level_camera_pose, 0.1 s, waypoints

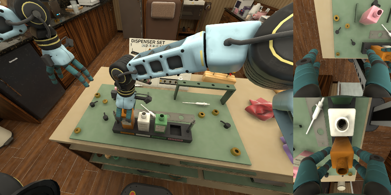R -83 405 272, -11 99 0, -13 -1 -99, 44, tips 19 -30 130, 19 30 131, -19 30 131, -19 -30 131. L -294 288 353, 0 100 0, 99 0 -13, 112, tips 19 66 131, 19 -66 131, -19 -66 131, -19 66 131. Base. Camera 546, 0 74 67, 100 0 0
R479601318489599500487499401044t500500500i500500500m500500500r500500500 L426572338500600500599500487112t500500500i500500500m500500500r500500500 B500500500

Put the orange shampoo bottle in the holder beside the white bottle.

R479602318490600501486500401029t500515496i500475493m500476493r500525493 L427572338501600500599499487112 B501501500
